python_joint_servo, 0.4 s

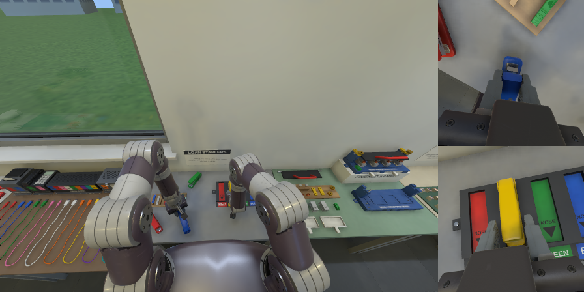R joints -20 45 51 93 18 -50 3, 457 -98 57, 67 0 -74, 0 -100 0, 41. L joints 2 28 47 105 16 0 10, 337 198 89, 1 0 -100, 46 -89 0, 28. Torso joints 791. Base. Camera 24 0 890, 71 -2 -70, -3 -100 0
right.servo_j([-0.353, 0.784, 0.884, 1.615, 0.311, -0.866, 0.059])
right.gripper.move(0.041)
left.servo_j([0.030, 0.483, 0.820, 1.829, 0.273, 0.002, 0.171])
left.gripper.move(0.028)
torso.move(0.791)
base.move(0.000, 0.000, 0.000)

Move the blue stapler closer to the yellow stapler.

right.servo_j([-0.314, 0.674, 0.969, 1.750, 0.152, -0.988, 0.036])
left.servo_j([-0.283, 0.554, 0.718, 1.859, 0.034, 0.005, 0.037])
left.gripper.move(0.000)
